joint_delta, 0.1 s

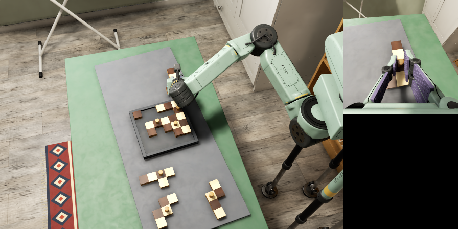R joints 71 112 -93 111 -115 110 121, 680 -312 67, 3 -80 -61, -100 -4 0, 15. Torso joints 582. Base. Camera 736 594 1163, -2 -55 -83, -100 5 -1

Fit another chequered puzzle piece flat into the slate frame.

R519529543504518491451485
